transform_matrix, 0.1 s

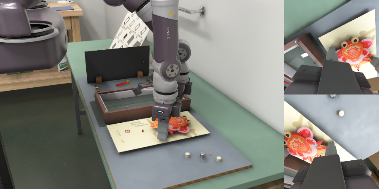R 393 -172 43, -2 0 -100, -60 -80 1, 0. L 497 -50 41, -1 0 -100, -60 -80 1, 0. Base. Camera 100 -819 524, 30 85 -44, 94 -33 0
right matrix: 0.801 -0.598 -0.018 0.393 -0.598 -0.801 0.003 -0.172 -0.016 0.009 -1.000 0.043; gripper: 0.000
left matrix: 0.801 -0.599 -0.014 0.497 -0.599 -0.801 -0.005 -0.050 -0.008 0.012 -1.000 0.041; gripper: 0.000
base: 0.000 0.000 0.000

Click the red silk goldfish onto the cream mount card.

right matrix: 0.801 -0.598 -0.015 0.393 -0.598 -0.801 0.004 -0.172 -0.015 0.006 -1.000 0.043
left matrix: 0.800 -0.599 -0.016 0.496 -0.599 -0.800 -0.005 -0.050 -0.009 0.014 -1.000 0.040
